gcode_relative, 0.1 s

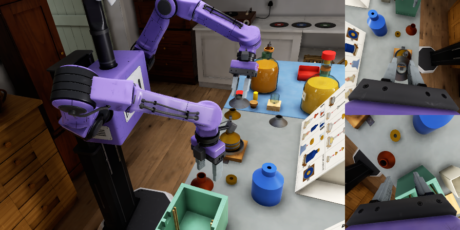R 464 -230 150, 0 0 -100, 84 -54 0, 57. L 523 90 242, -11 -53 -84, -98 20 0, 31. Base. Camera 594 -819 768, -30 78 -55, 95 29 -11

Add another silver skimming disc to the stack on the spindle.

T2 G91 G1 X-6.3 Y-11.0 Z-2.9 A0.1 B-0.1 C-1.1 S21.1
